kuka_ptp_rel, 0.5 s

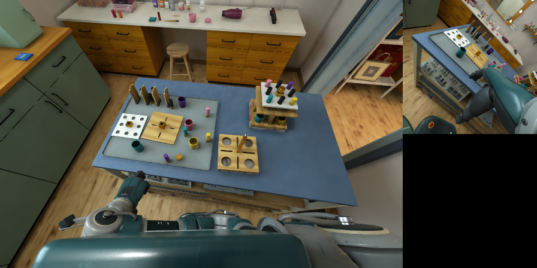R joints 6 -12 -85 109 -36 -113 68, 231 210 130, 1 0 -100, 100 0 1, 96, tips 15 -11 123, 24 102 125, 6 105 125, -10 40 67, -21 39 60. Torso joints 857. Base. Head -1 59. Camera 140 -23 703, 50 0 -87, -2 -100 -1

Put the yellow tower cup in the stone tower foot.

PTP_REL {A1 11.65, A2 8.77, A3 5.18, A4 7.60, A5 13.54, A6 -1.25, A7 1.31}
GRIP(57.3)
SET_thumb({thumb_x 0.0, thumb_y 17.8, thumb_z 0.4})
SET_index({index_x -0.2, index_y -11.8, index_z 0.0})
SET_middle({middle_x 0.0, middle_y -18.3, middle_z 0.0})
